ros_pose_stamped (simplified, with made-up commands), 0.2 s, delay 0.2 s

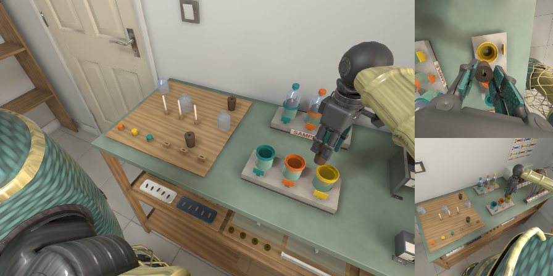R 632 -422 171, 1 0 -100, -96 28 -1, 34. Camera 120 -429 627, 56 45 -70, 59 -81 -5
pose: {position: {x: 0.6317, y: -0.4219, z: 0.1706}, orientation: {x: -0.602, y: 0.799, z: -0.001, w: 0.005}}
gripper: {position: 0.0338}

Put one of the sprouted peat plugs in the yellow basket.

pose: {position: {x: 0.6222, y: -0.4519, z: 0.1668}, orientation: {x: -0.602, y: 0.798, z: -0.003, w: 0.001}}
gripper: {position: 0.0310}
